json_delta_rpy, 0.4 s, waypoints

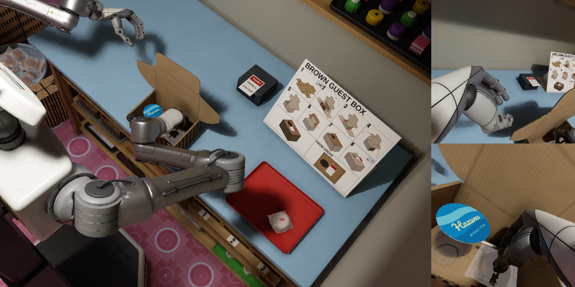R 563 -11 846, 26 -1 -97, 97 -1 26, 0, tips 19 44 122, 20 59 123, 7 48 70, -11 46 62. L 622 242 1063, 0 -71 -71, -100 0 1, 27, tips 15 -29 134, 25 -72 135, 6 -73 135, -11 -73 131. Base. Camera -54 -621 2213, 42 29 -86, 67 -74 8

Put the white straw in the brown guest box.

{"right": {"position": {"x": -0.3, "y": 0.5, "z": -16.3}, "rotation": {"roll": 0.1, "pitch": 0.0, "yaw": 0.0}, "thumb": {"thumb_x": -0.1, "thumb_y": 4.6, "thumb_z": -1.9}, "index": {"index_x": 0.5, "index_y": -3.5, "index_z": -1.6}, "middle": {"middle_x": 0.0, "middle_y": 0.1, "middle_z": 0.0}, "ring": {"ring_x": 0.0, "ring_y": 0.0, "ring_z": -0.1}}, "left": {"position": {"x": 0.0, "y": 0.5, "z": 0.0}, "thumb": {"thumb_x": -0.2, "thumb_y": 0.2, "thumb_z": 0.0}, "index": {"index_x": -0.3, "index_y": -0.6, "index_z": -0.1}, "middle": {"middle_x": 0.0, "middle_y": 0.6, "middle_z": 0.0}}, "base": {"forward": 0.0, "left": -0.1, "turn_left": 0.0}}
